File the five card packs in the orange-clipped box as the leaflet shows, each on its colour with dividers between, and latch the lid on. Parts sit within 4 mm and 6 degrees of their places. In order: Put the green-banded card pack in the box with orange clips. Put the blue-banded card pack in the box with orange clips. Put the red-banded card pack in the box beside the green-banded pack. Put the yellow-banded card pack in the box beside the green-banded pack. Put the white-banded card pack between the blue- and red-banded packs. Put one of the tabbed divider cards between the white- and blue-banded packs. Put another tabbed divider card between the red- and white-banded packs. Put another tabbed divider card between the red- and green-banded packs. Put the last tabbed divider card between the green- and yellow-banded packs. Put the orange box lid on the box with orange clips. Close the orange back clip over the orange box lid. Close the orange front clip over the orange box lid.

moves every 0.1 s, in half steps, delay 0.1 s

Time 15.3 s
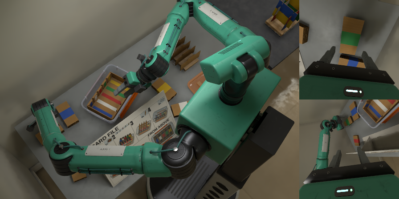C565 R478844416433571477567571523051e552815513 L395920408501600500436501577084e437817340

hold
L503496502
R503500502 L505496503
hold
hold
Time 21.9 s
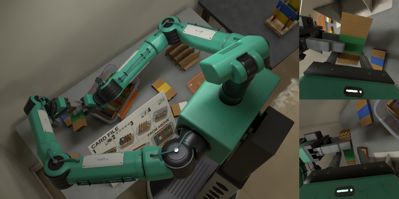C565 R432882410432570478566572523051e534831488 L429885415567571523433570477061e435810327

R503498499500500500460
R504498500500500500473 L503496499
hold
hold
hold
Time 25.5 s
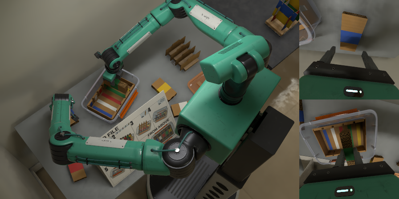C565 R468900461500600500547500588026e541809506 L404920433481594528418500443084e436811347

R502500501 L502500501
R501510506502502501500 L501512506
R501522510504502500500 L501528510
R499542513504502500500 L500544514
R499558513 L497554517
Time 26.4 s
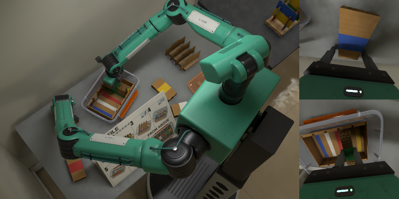C565 R467917465500600503549498587026e540819501 L402934438481594528418500443073e441823356

R501526498 L503496499502500501460
R503518499500500500510 L503496499500500500490
R503508499500500500507 L503498499500500500490
L503498499500500500490
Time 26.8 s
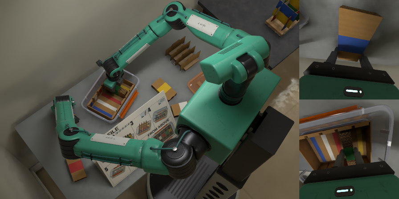C565 R467922464500600503549498587036e539822500 L402934438481594528418500443062e441823356

hold
L503496499
hold
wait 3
R502482501 L503482499e499488502
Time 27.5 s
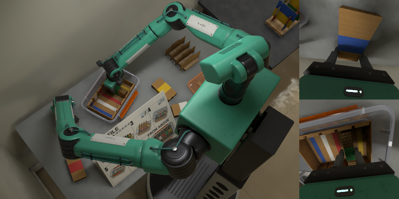C565 R467922464500600503549498587033e539822500 L401934438481594528418500443061e441823356

R500462500499500502500 L504466498504498498500e492478495
R488436490494500506500 L508454495513492491500
R474424477487502509500 L515454488520488484500
R454432461479504515500 L513452487523486482500
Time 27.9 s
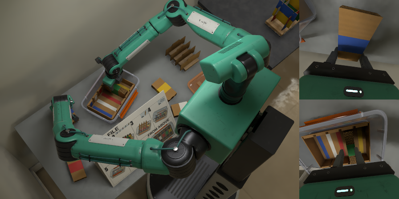C565 R465913463497600500549502587033e540818502 L402928437484593533420507440061e439819352

R439452450472506518517e497508493 L513452487526486478500
R434462447468506520500e494520487 L513452487527486477500
R433462446467506522500e495526485 L513452487524488477500
R433462446467506522500e491528480 L513452487524488477500
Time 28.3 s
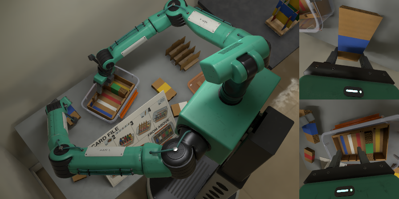C565 R452903452484597480551526582050e540818502 L404918434494587549430531436061e437817338

R433460446468506520500 L515452488523488474500
R433460446468506520500 L514452485523488474500
R434460447467504522500 L513450487523488474500
R437460451468504520500 L512452489523488474500
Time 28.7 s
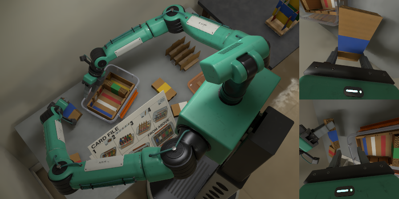C565 R435894439468584456547554570050e537826496 L407907431505576565445556438061e438820321

R441462455469506519500e484534462 L512454489520490475500
R454470464476504516500 L511466490515494481500
R472480477485502512500 L508476495510496488500
R488488490492502505500 L506486499
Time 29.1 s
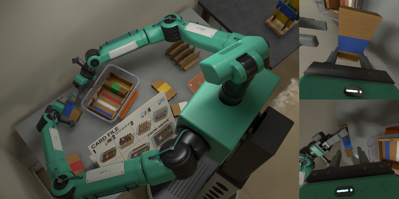C565 R424888431459572444542570558050e535831490 L408900429511567573457570443061e441823313

hold
hold
R504498500
hold
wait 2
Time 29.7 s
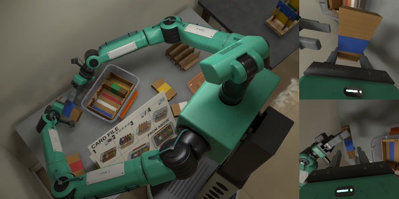C565 R424888431458571443542571557050e535831489 L409899429512566574458571443061e441823313

R504496500
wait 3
R498504496501500503500
R489514491502500504500
R481524485502498504500
R477528483502498504500
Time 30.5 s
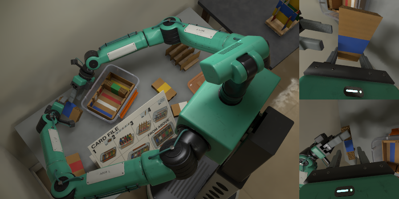C565 R422890429457571444541571558050e533833485 L409899429512566574458571443061e441823313

R483526482
R490518486
R497508493
hold
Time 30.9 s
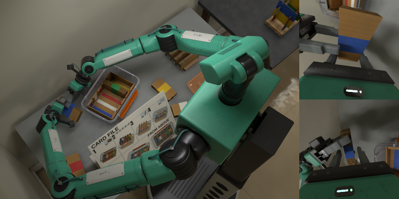C565 R418895426457571444540571558050e531835480 L409899429512566574458571443061e441823313

hold
R504496500502502501460
R504496500500500500460
R504496500500500500460
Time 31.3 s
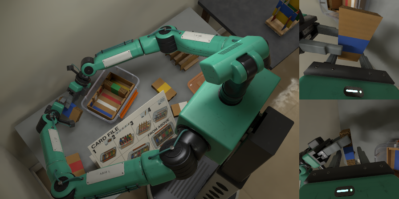C565 R418895426456571444540571559049e531835479 L409899429512566574458571443061e441823313

R504498500500500500473
hold
hold
L503496499500500500523
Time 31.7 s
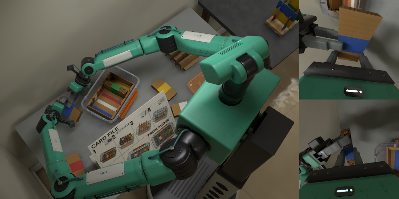C565 R418895426457571444540571559026e531835479 L409899429512566574458571443061e441823313

hold
hold
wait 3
L502494497
L501486487
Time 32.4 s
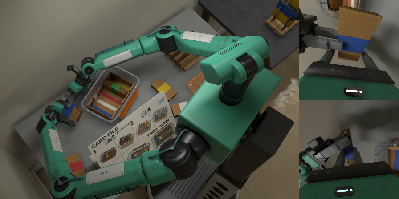C565 R418895426457571444540571559026e531835479 L409899429512566574458571443084e441823312

R507492500503500499500 L500474467499502502500
R513486501507500497500 L500466443494504506500
R525476506514498492500 L505476432487508509500
R539464510523496486500e486436529 L511500434481512514500
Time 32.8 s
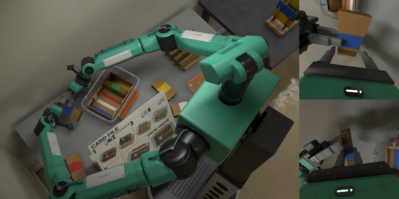C565 R419894426458573447541568561026e531832482 L408894420511569572455568442084e441817304

R551464513529494480500e485426528 L517520440478514517500
R560472517531494477500 L516528444477516518500
R568488517531494477500 L518530445475518517500
R573498520533494478500 L519530443474518515500
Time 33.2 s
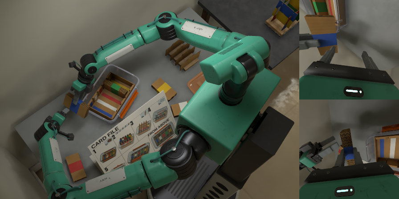C565 R428888429468586460546551573026e529820488 L410898409509579561443554438084e441812300

R573508520533494478500 L519528443474518515500
R568520519531494477500 L517528442474518514500
R561532515529492476500e481476481 L518528445475520513500
R555542514529492476500e477488469 L517530442475520513500e496488502
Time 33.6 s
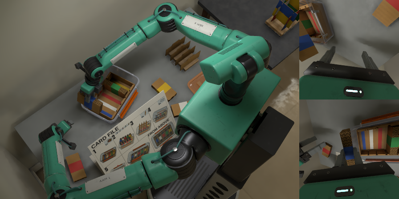C565 R444891434486598483549522584026e527810489 L414906395506591542428533439084e441808298

R543538511526494481500 L517528442475520513500
R531530508519496486500 L517526442475520510500
R519516507511498493500 L521526445473520509500
L519526443473520509500
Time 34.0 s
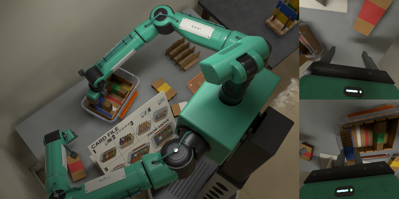C565 R451898436499600499548501588026e524810485 L417912383504597524418516446084e441806297

L518526445474520507500
L517524447475520506500
R503498499 L513520456481516504500
L512512470486512503500
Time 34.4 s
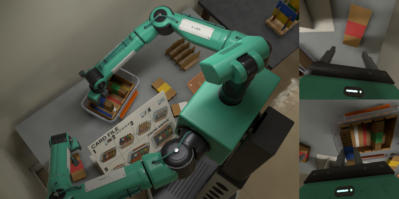C565 R452899436499600500548500588026e524810485 L420917373501600507411504455084e441806297

L508506484492506502500
hold
hold
L503498499
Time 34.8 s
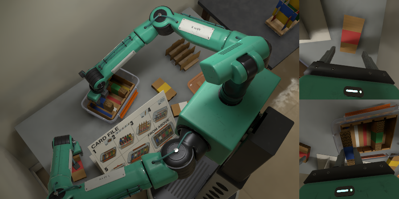C565 R452899436499600500548500588026e524810485 L421920368500600500408500460084e441807298

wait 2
R503510499501500498500 L506514499
R503524499 L507532497
R502542497501502498500 L508550495498502499500e495522527
R501554498 L507556497
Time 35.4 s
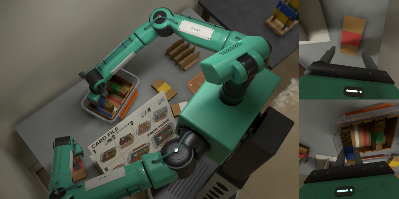C565 R452901436500600501548499588026e524812483 L422923368500600500408500460084e441808299

R501562498 L504550500
R503562499 L504538498501500503460
R506550499e496530476 L503520499501500503460
R506536499 L503504499500500500460
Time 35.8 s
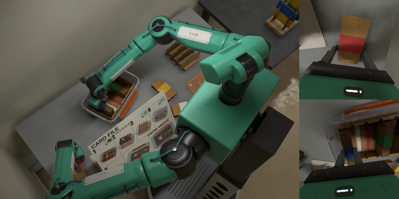C565 R451914436501600501548499588026e524820479 L422934368500600500408500461070e440813304

R502522501 L503500499500500500490
R502516501500500500510 L503500499500500500490
R502508501500500500507 L503500499500500500490
hold
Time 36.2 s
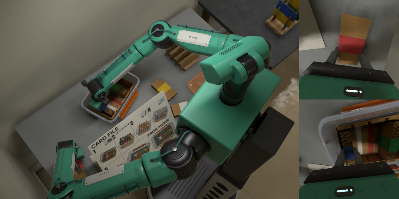C565 R452921436501600501548499588030e524824476 L422935368500600500408500461061e440814304

hold
hold
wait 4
R500498500
hold
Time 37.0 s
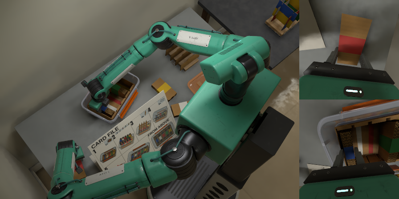C565 R451921436501600501548499588033e523824476 L422935368500600500408500461061e440814304

hold
hold
R504482500 L504488500
R504464500 L506474506501498498500
R503436499497504505500 L512456529505496492500
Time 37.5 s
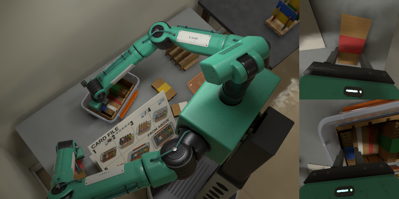C565 R451920436501600501548499588033e523823476 L422934367500600500408500461061e441814303

R505418496493508512500e511454547 L521444553511494483500
R504420493487512518500e520456555 L525436573516492479500
R505434489482516522517e529470556 L529438578518492476500
R506446487478518524500e534484555 L530438580516492475500
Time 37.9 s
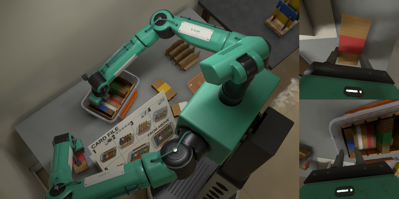C565 R452904434491599494553510584035e528813489 L426922379512599509411515457061e440810304

R507448485476518523500 L528438579516492475500
R504448486476516523500 L528436579516492475500
R506448487476516523500 L531438579517492473500
R507448485476516523500 L531436579515492472500e492500531
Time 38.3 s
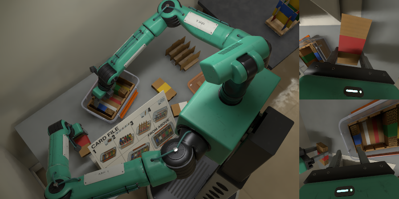C565 R452895432475595482559530575050e534811497 L431911394527594520417533455061e439810307

R507448485474516522500 L529436578514492474500
R506448487474516519500e538506533 L528436579514492474500
R507446488474514519500e539510532 L529438578514492474500
R507446488474512519500e540520527 L527438574513494475500
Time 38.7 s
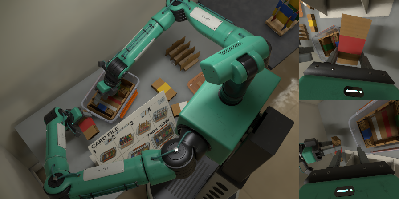C565 R453884429458585469561552560050e542812506 L437898411544584532429554455061e437811313

R507450488474512519500e539524525 L526442568512494477500
R507462493480510513500 L519456552509496482500
R506476494487506509500 L513472532506496487500
R503488495492502505500 L508486514
